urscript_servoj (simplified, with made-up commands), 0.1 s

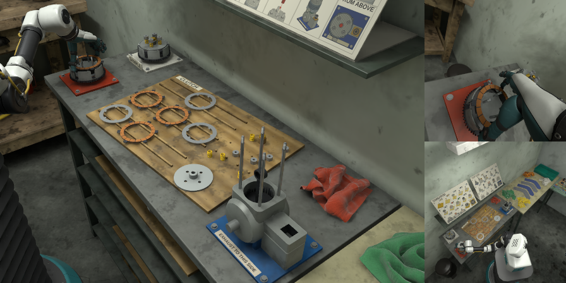R joints 15 2 95 -10 -74 17, 522 -280 73, 1 -3 -100, 95 -31 2, 96, tips 15 -18 120, 25 130 110, 4 111 123, -16 133 109, -28 102 103. Torso joints 449. Base. Camera -799 -758 759, 79 2 -61, 3 -100 0
servoj([0.2639, 0.0412, 1.6571, -0.1766, -1.2915, 0.2988])
rq_move(0)
set_thumb([0.015, -0.018, 0.120])
set_index([0.025, 0.130, 0.110])
set_middle([0.004, 0.111, 0.123])
set_ring([-0.016, 0.133, 0.109])
set_little([-0.028, 0.102, 0.103])
set_torso([0.449])
set_base([0.000, 0.000, 0.0000])

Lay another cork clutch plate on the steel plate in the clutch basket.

servoj([0.2605, 0.0260, 1.6422, -0.2082, -1.2733, 0.2946])
set_thumb([0.014, -0.014, 0.122])
set_middle([0.004, 0.106, 0.124])
set_ring([-0.016, 0.133, 0.108])
set_little([-0.029, 0.104, 0.102])
